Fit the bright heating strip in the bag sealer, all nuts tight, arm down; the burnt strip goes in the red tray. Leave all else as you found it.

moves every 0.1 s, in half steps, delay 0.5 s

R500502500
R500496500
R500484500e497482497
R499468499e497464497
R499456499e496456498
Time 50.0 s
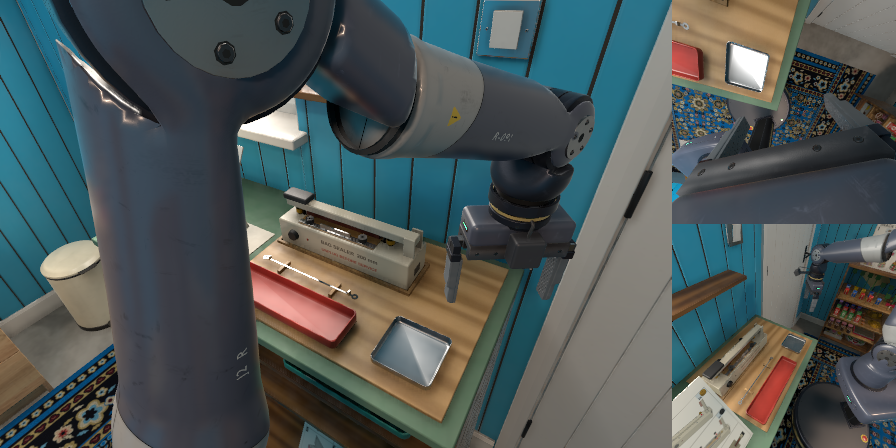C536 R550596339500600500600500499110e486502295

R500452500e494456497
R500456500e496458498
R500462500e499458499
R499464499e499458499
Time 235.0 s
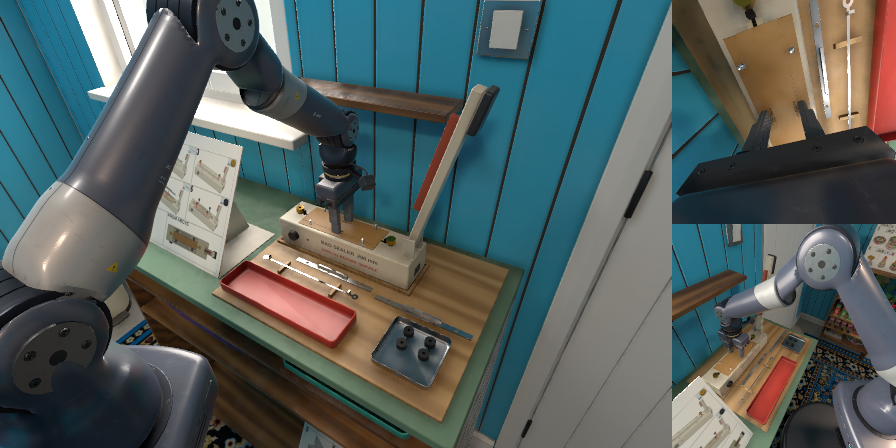C536 R499629426500600500444500417039e464516371

R499470499
R500460489
R499460476
R497472450
R498488425
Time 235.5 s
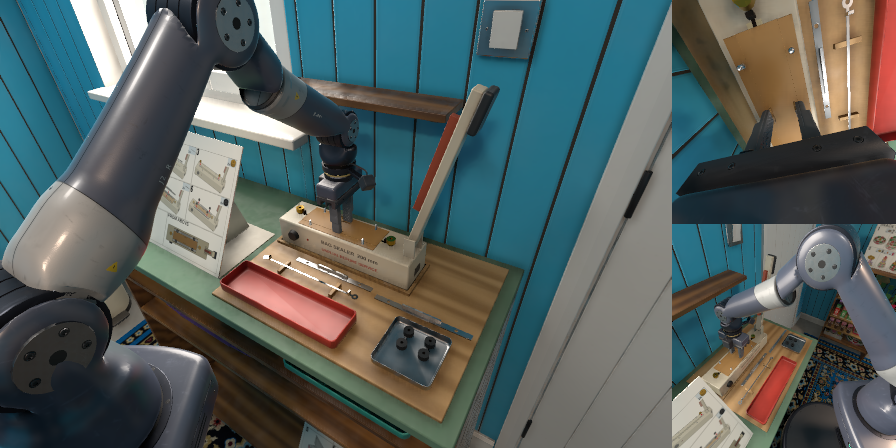C536 R499628425500600500444500417035e463515371

R500502409
R505510405
R514514410
R527516417
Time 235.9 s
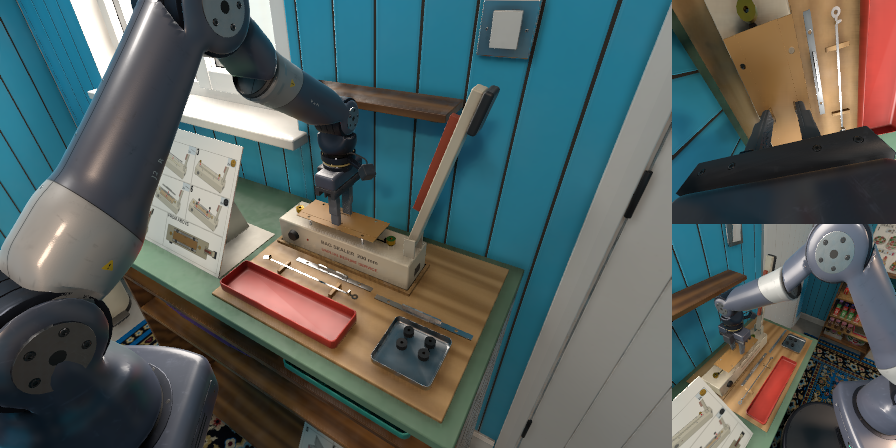C536 R499620422500600500444500417035e461508365

R542518425
R555520427
R570520432500486500500
R581518435500466500500
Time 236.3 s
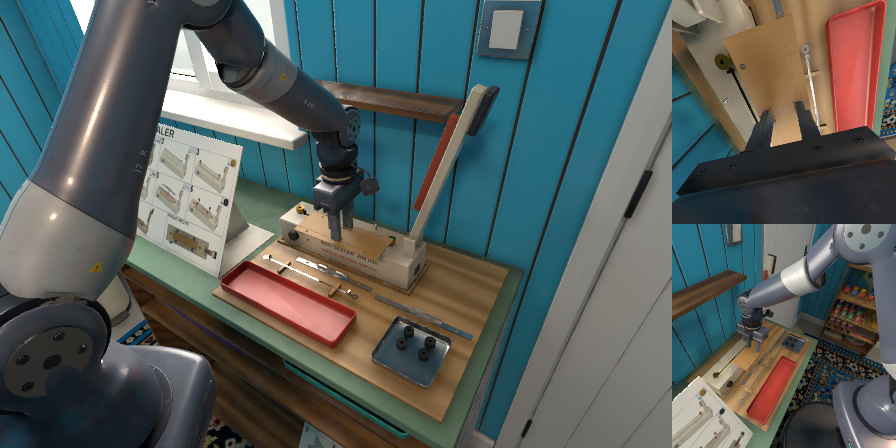C536 R499621403500600500444500417035e463501356

R587518438499448499500
R591520439499436499500
R588518448499432499500
R582516459499434499500
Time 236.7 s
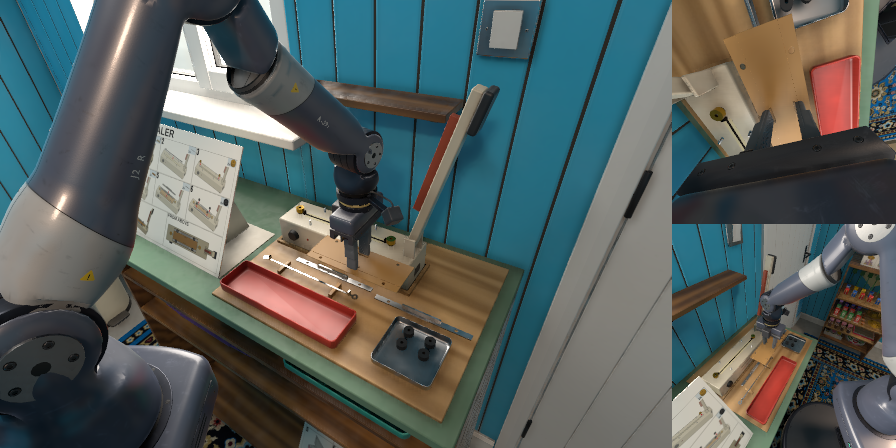C536 R510624386499600500446500416035e471502349

R577518474501438499500
R574518488500442500500
R568516505499446499500
R560516523500450497500
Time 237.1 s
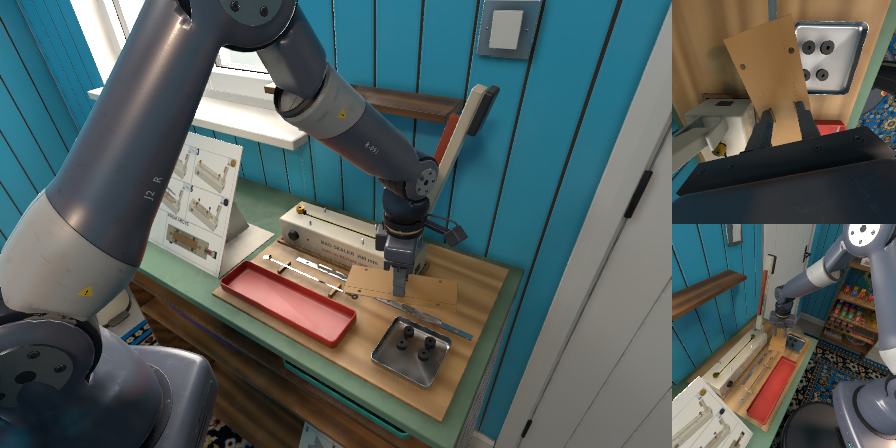C536 R530628372499600500484500401035e482508343

R552516541501450499500
R548516557500448500500
R544522565500448500500
R542532565501452499500
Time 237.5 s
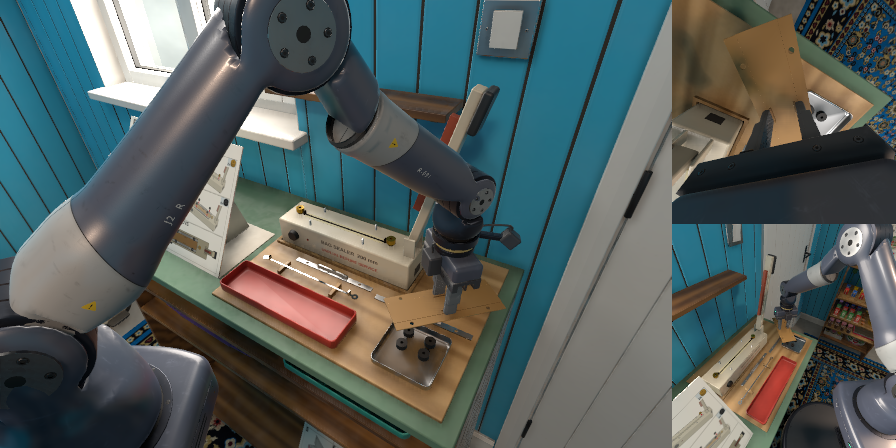C536 R547632368499600500530500405035e492518341

R529538549501460499500
R517538527501472499500
R508528512501486499500
R500512503
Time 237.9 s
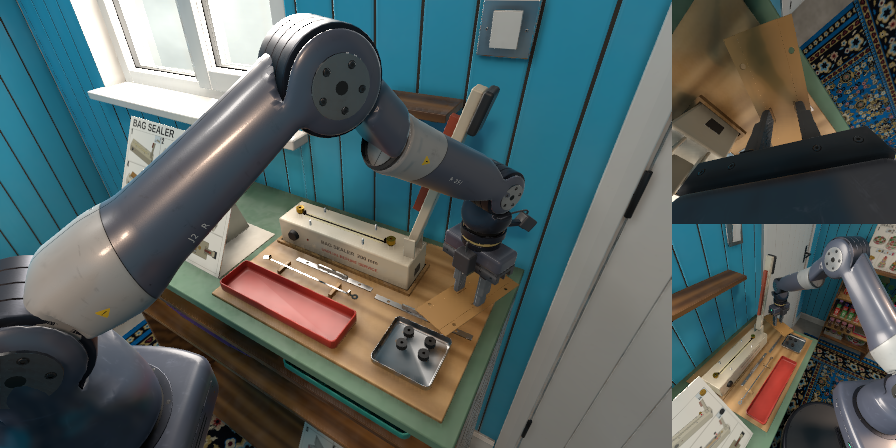C536 R558635378499600499565500424035e497531347

hold
R499500499500500500500
hold
hold
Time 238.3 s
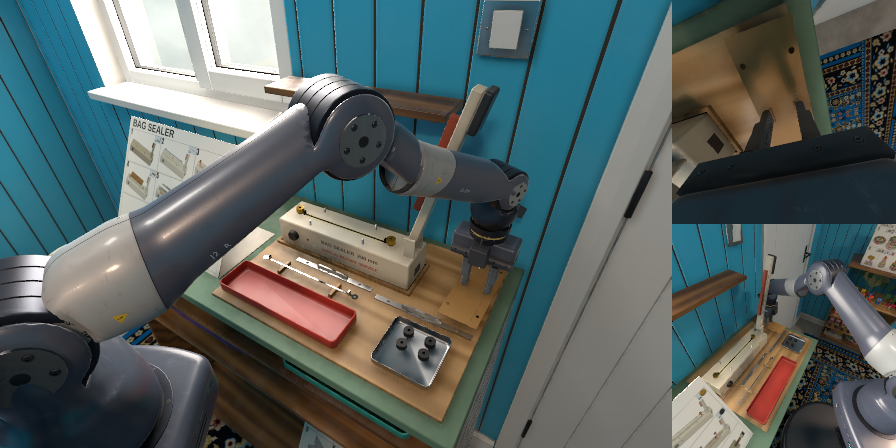C536 R564643387499600500583500444035e500543351

R497506500
R499512501
R499514501
R497514500
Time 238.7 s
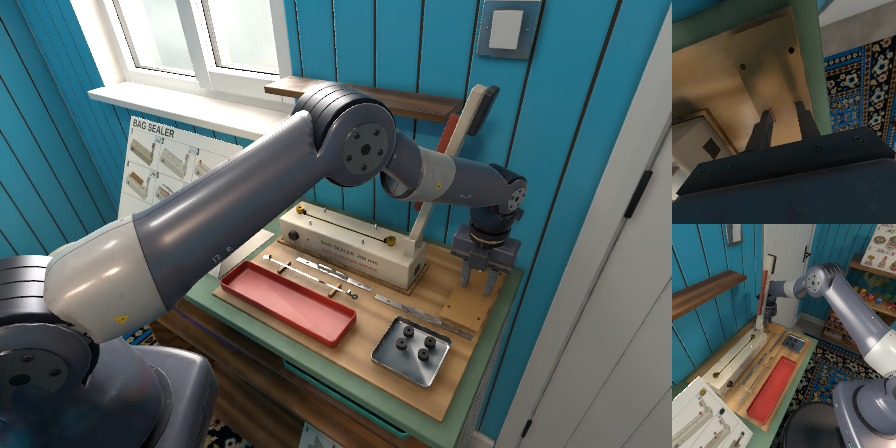C536 R565644387500600500583500444035e500544352

R497508500
hold
hold
R499502499500498500510
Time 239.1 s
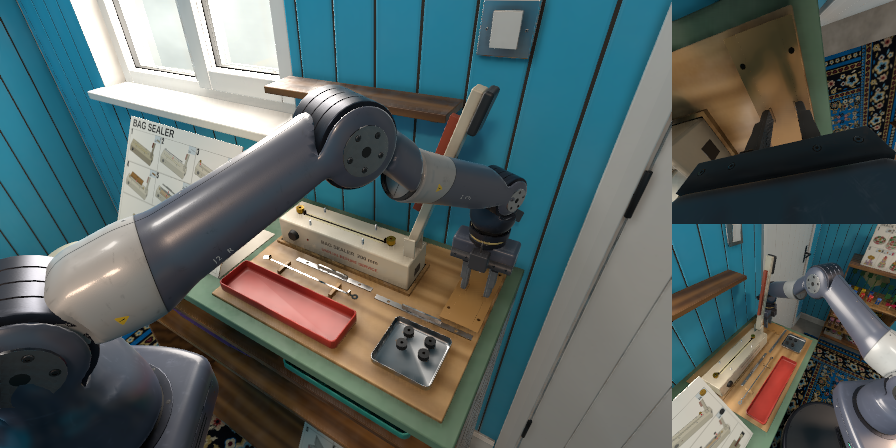C536 R565646387500600500583500444035e501545352

R499502499500498500506
hold
hold
R499500499
R499488499
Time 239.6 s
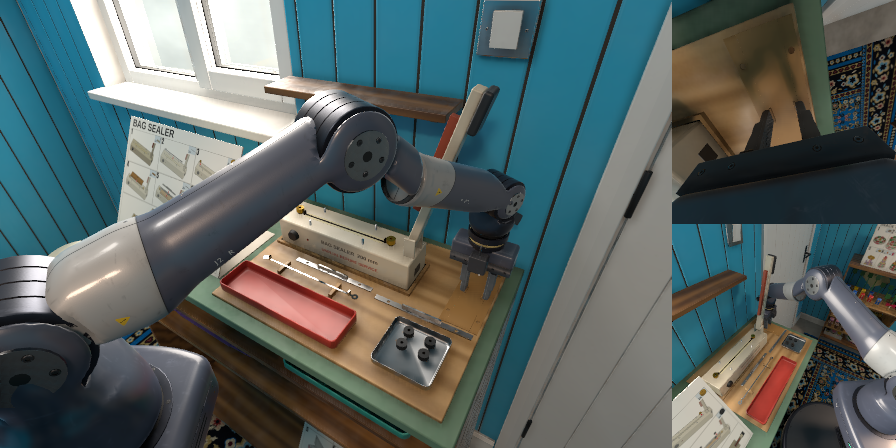C536 R564647387500600500583500444035e501546352

R495476494
R484470480500502500500
R474472461
R462474439500502500500
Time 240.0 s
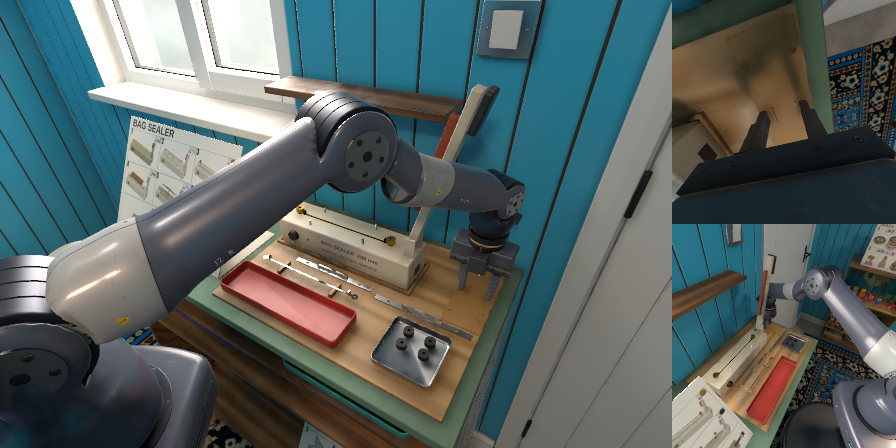C536 R564647387500600500583500445042e501546352

R452478428500502500500
R448482436500502500500
R445486450500502500500
R440486468500502500500
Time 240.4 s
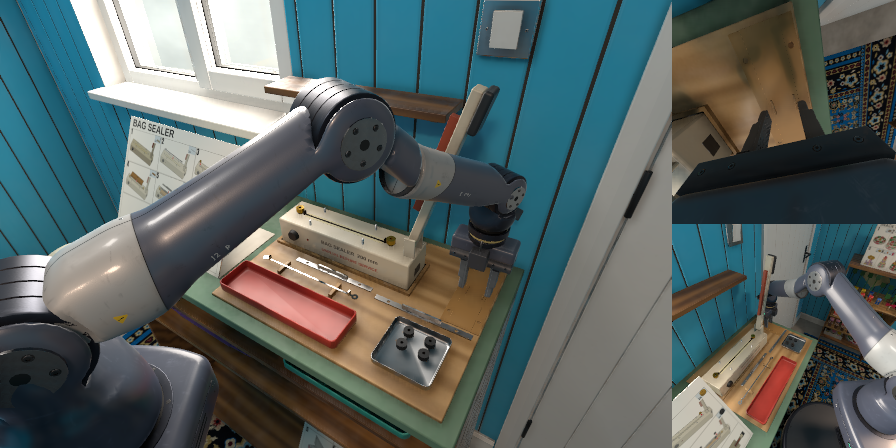C536 R562642384500600500583500444041e499537349

R434484485500502500500
R426484503500504500500
R420484520
R415482535499504501500
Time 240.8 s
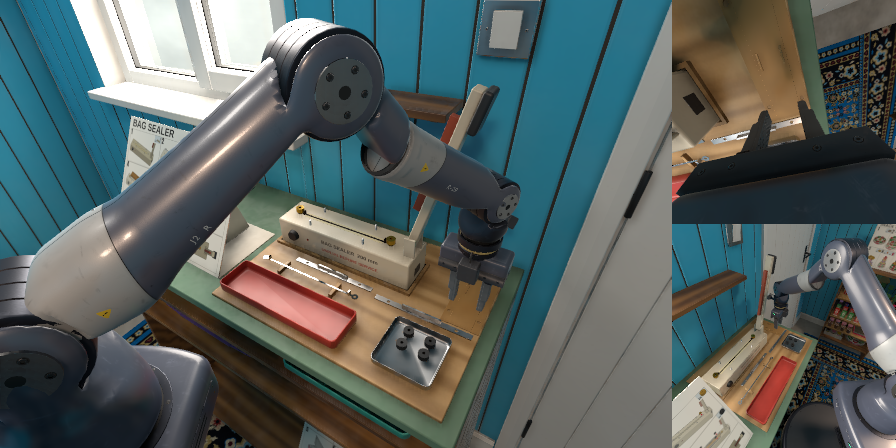C536 R552637370500600500582500443041e494522343

R411482548
R408482556500504500500
R406482560500504500500
R409482563501504501500
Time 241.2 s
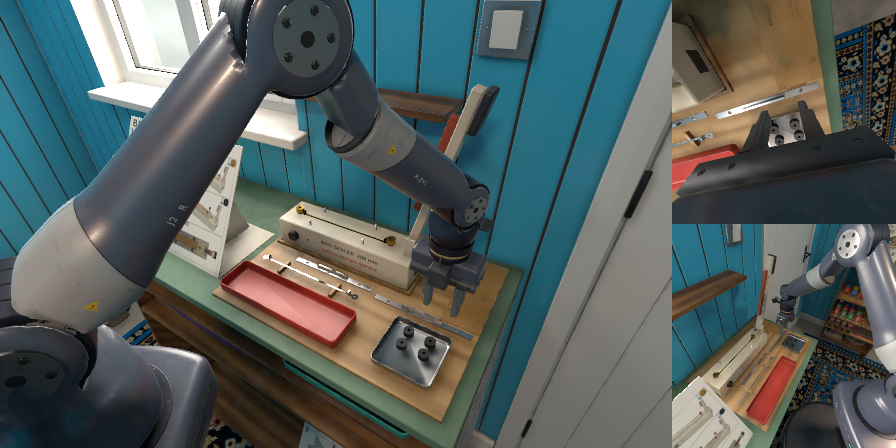C536 R537633369500600500581500441041e486511343

R414482569501504501500
R420480575501504501500
R424480582499504501500
R432482588500504500500
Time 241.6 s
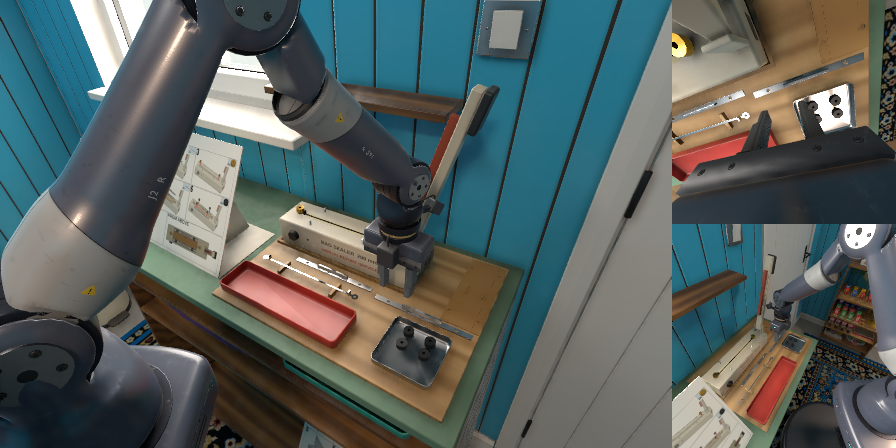C536 R518629380501600500579499439041e473504349

R439482593501504501500
R446482597501504501500
R448482600501504501500
R450486599501504501500
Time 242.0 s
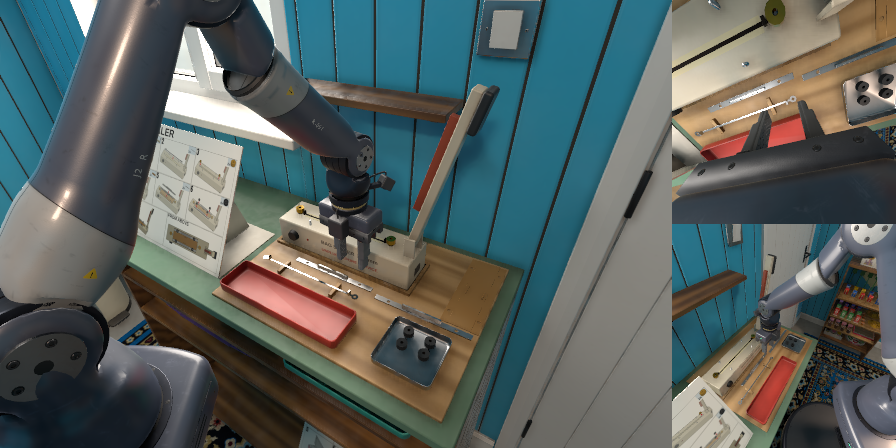C536 R499624396500600500577500436041e462502356

R453490596
R459500582500502500500
R467510567
R477522543
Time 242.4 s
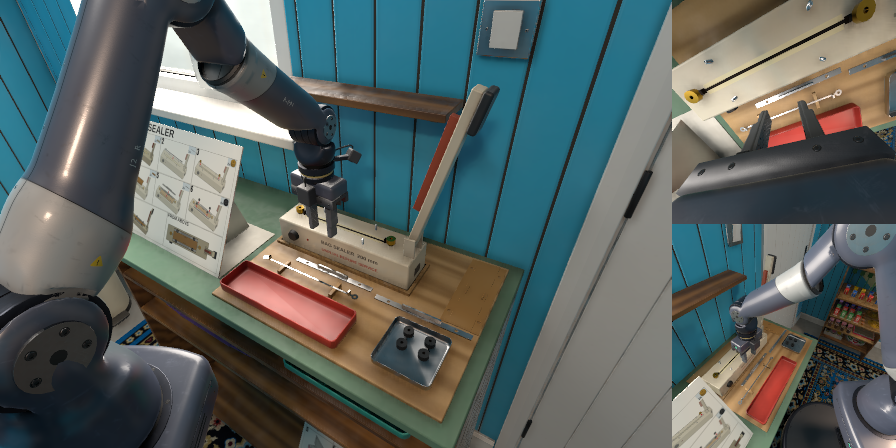C536 R486620418500600499575499434041e454505365

R488524522503502500500
R496516507
hold
hold
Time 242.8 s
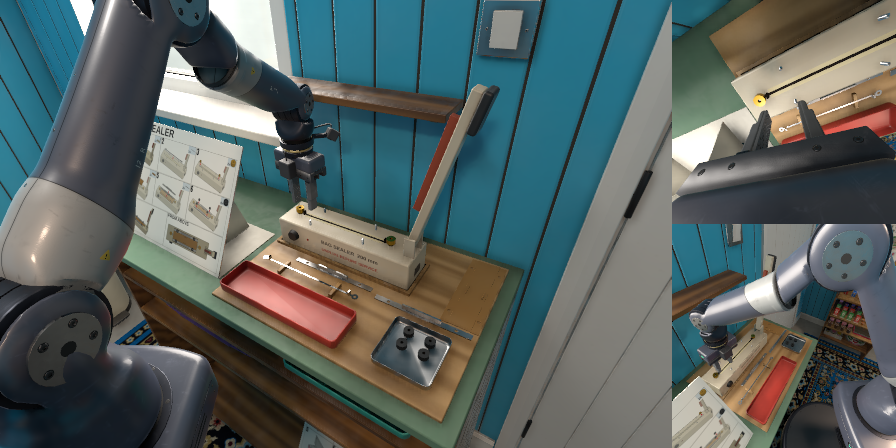C536 R476619438500600499574499432041e449512375

R501500499
R501500499500500500483
hold
hold
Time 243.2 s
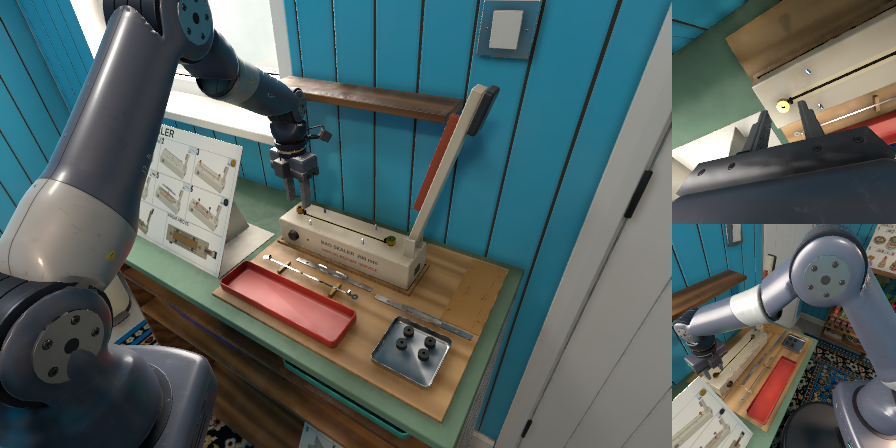C536 R473622443500600500573500431041e449515378

hold
R499504499
R499512499
R500520500
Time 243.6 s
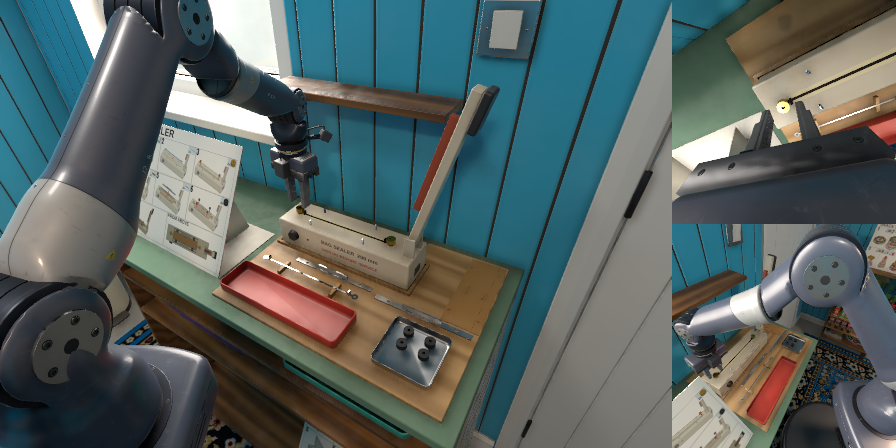C536 R474622443500600500573500431026e449515378

R501520499
R501514499
R500508497
hold
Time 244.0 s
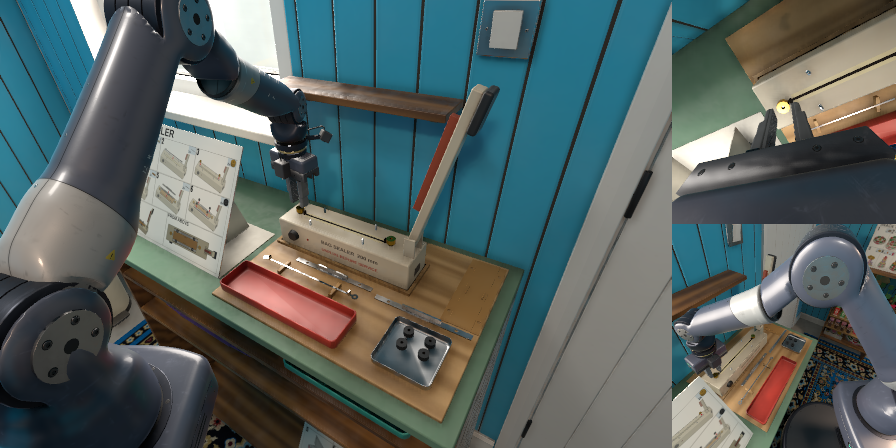C536 R473623443500600500573500431024e449516378

hold
R499500499500482500488
R499500499500460500500
R499502499500428500500
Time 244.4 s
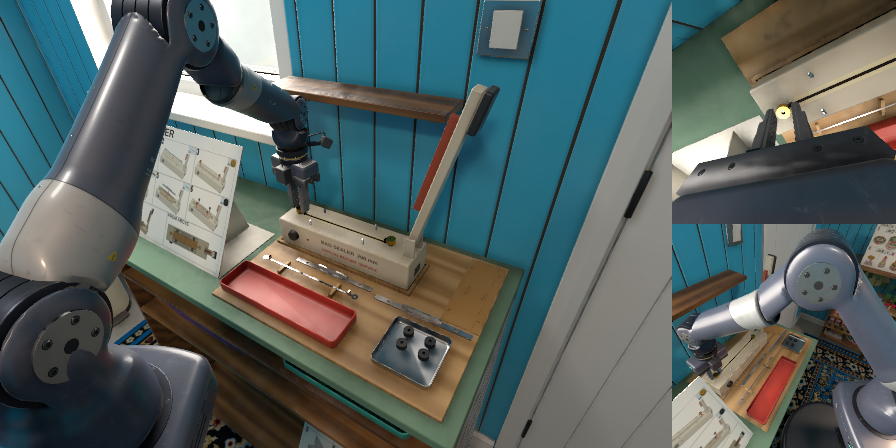C536 R474626443500600500573500431024e450517379

R500502497500402500500
R500502497500392500500
R500500497500390500492
R500502497500388500500
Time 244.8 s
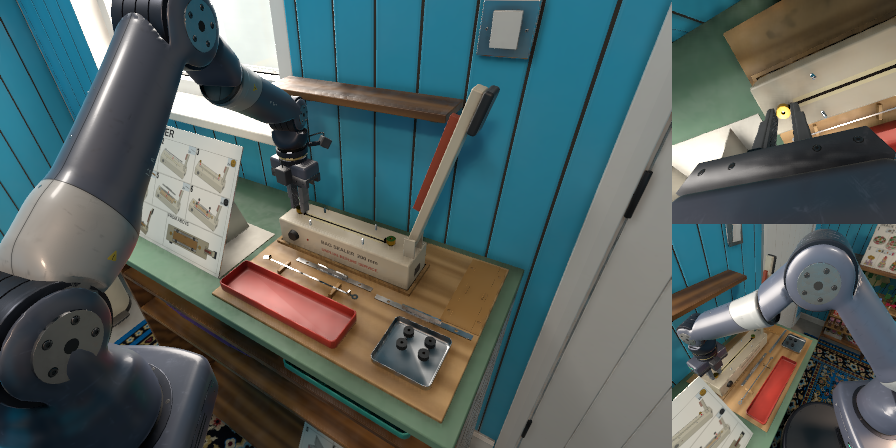C536 R473626443500600500582500443019e450517379

R500502497499388499500
R500502497499386499500
R500502497500388500500
R500502497500388500500
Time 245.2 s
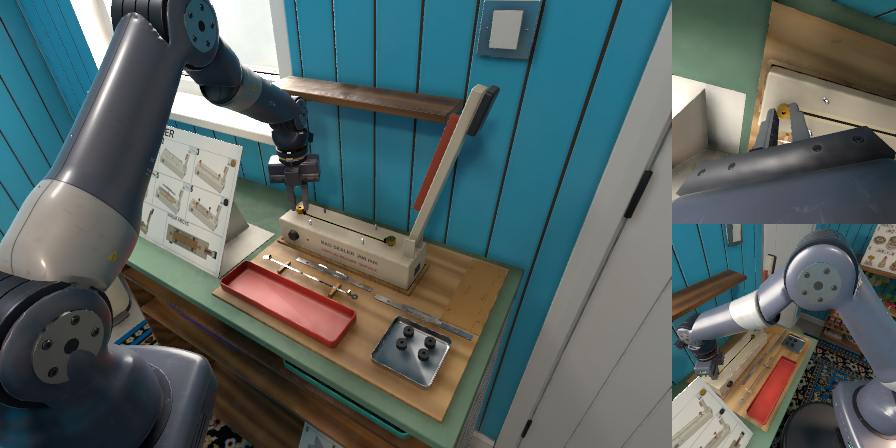C536 R473626443500600500598500518018e450517379

R500502497500388500500
R500502497500388500500
R500502497500390500500
R500500497500390500500
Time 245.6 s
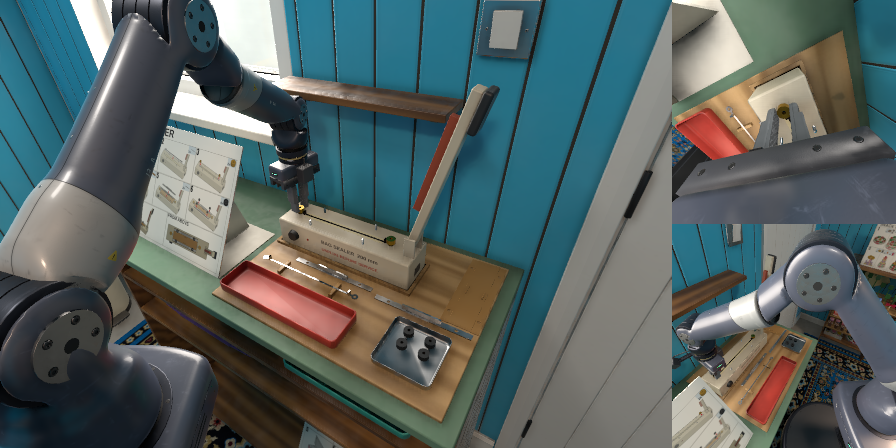C536 R473626443500600500551500586018e450518379

R500500497500396500500
R500500497501436499500
R500502497501478499500
hold
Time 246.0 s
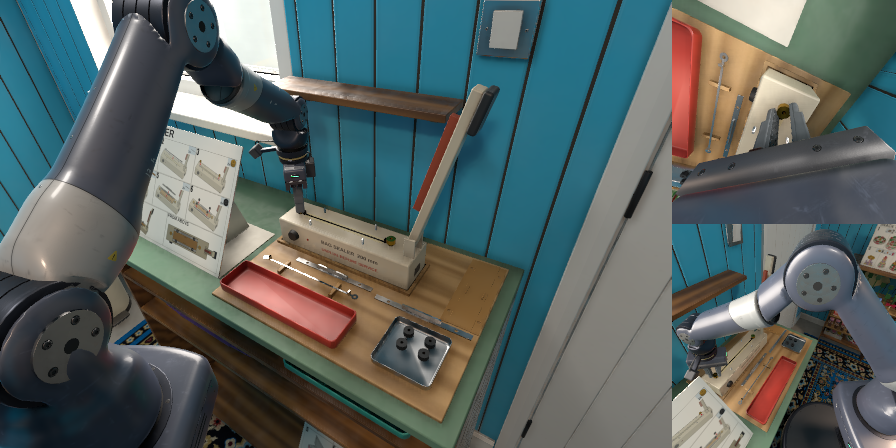C536 R473626443500600500469500595018e450518379

hold
R500502497499518501510
R500502497499540501505
R500500497500572500500
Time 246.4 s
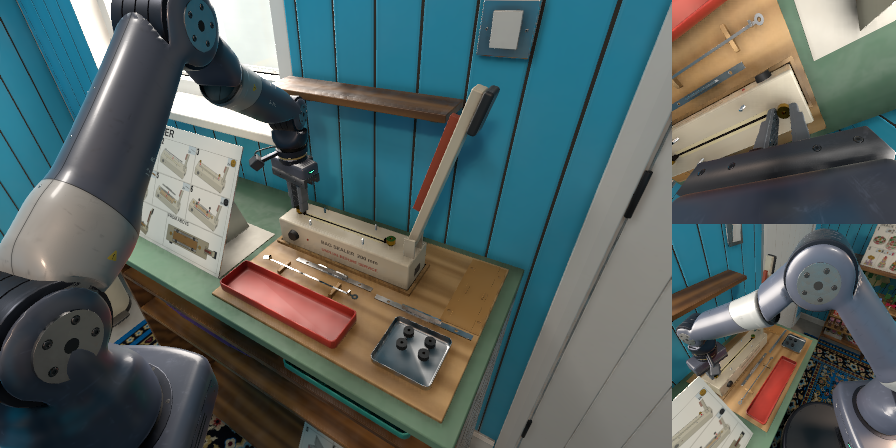C536 R473626443500600500427500568018e449517379

R500500500501598499500
R500500500500610500500
R500502497500610500500
R500502497500610500500
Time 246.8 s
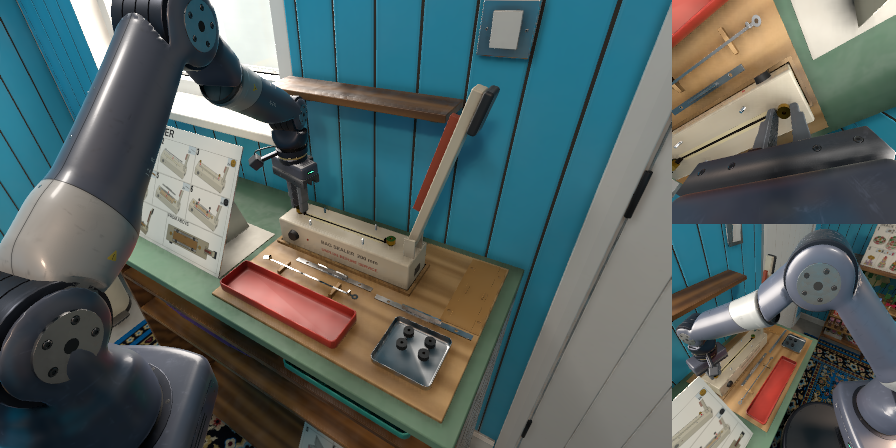C536 R473627443500600500438500578023e450518379

R499500499500612500500
R500500500500612500500
R500502500500612500500
R500502497500610500500
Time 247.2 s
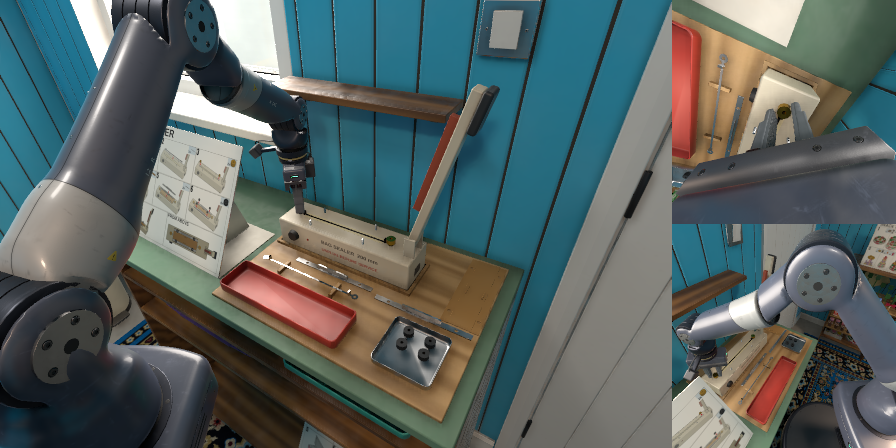C536 R474626443500600500512500599023e450518379

R500500497500610500500
R500500497500612500500
R500502497500612500500
R499502499501612499500
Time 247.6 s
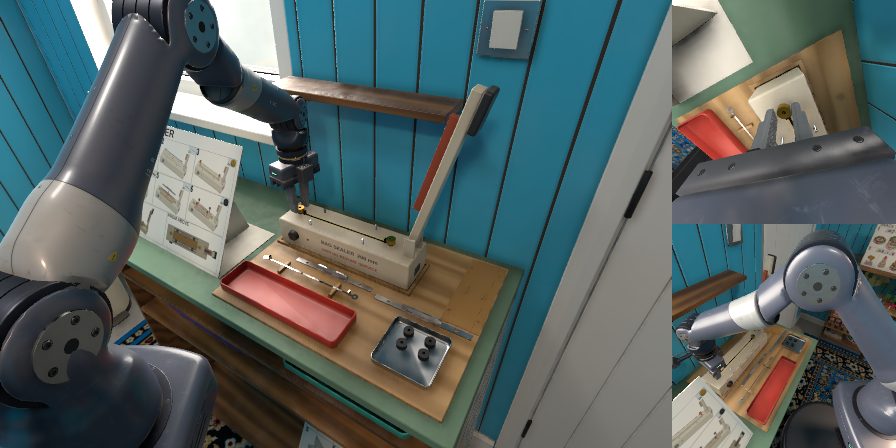C536 R473626443500600499583500556023e450518379

R500502500501602499500
R500500500501564501500
R500500497501522501500
hold
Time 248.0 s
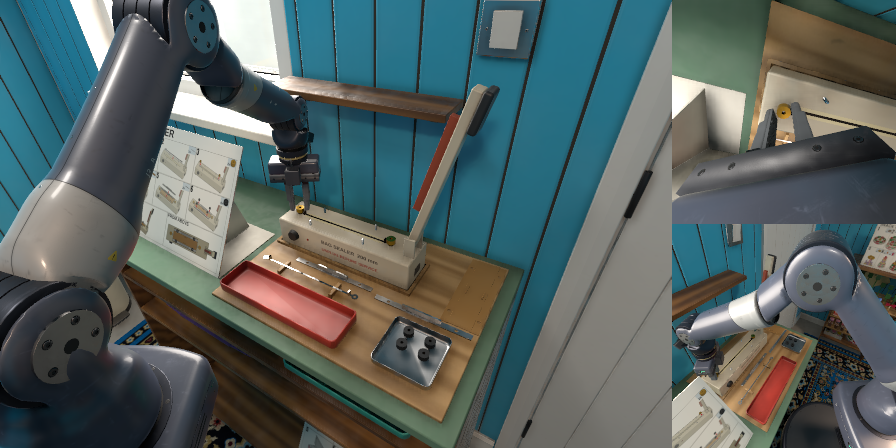C536 R473626443500600499597500475023e450518379

hold
R500502500500482500492
R501502499500460500500
R500500497500428500500
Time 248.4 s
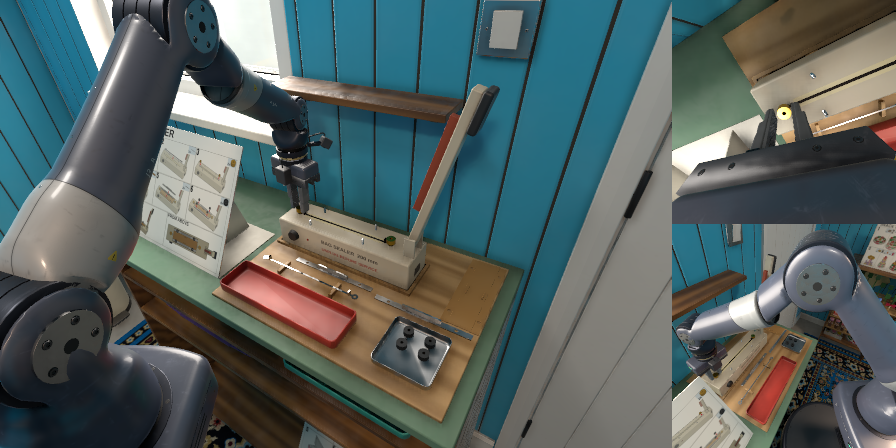C536 R473626443500600500573500431023e450518379

R500500497500402500500
R500500497500390500500
R500500497500388500500
R500500497499388499500
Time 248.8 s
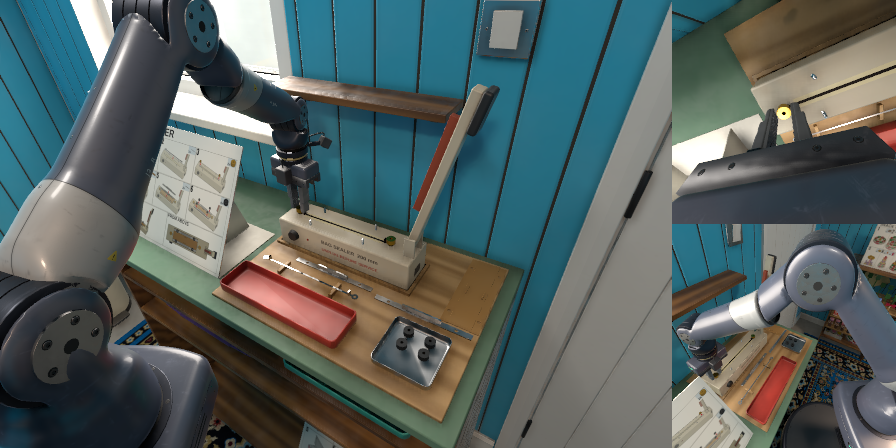C536 R473627443500600500582500443019e450518379

R500500497499390499500
R500500497500390500500
R500500497500388500500
R500500497500388500500
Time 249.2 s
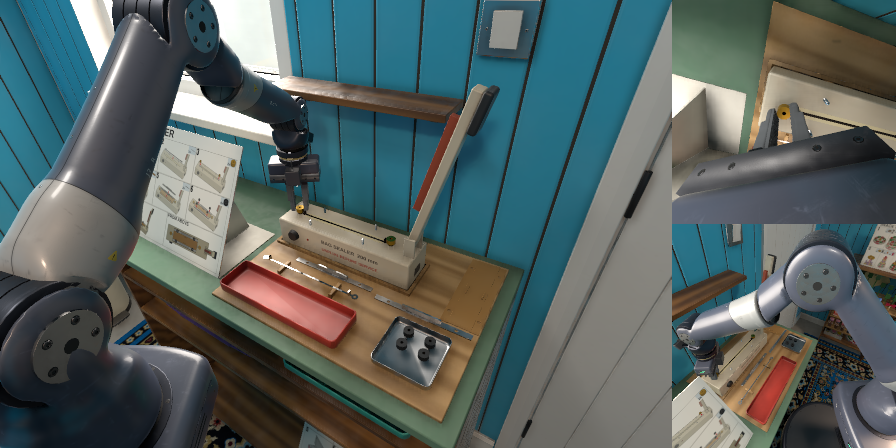C536 R473626443500600500598500519019e450518379

R501500499500388500500
R501500499500388500500
R501500499501390499500
R501500499501390499500
